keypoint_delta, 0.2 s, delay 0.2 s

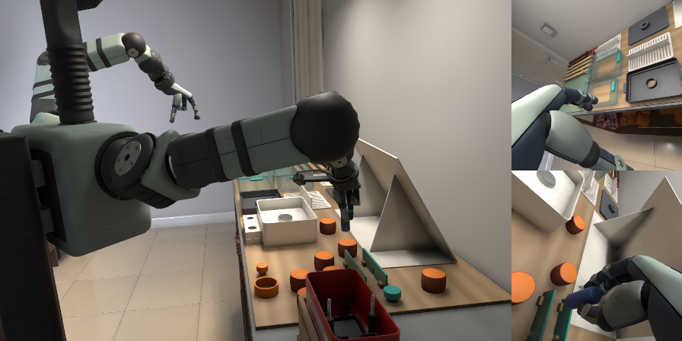R 190 320 834, 12 99 -3, 34 -1 94, 12, tips 13 28 104, 21 54 105, 6 50 104, -8 36 47. L -235 111 1249, 0 100 0, -68 0 -73, 81, tips 13 11 103, 20 -89 104, 6 -89 105, -8 -33 56. Base. Camera 462, -1 23 97, 100 6 0

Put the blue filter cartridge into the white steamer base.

R425491563505500515493500494t502510497i498492498m500498499r500499501 L499500500501500501501500501t500500500i500500500m500500500r500500500 B500500500
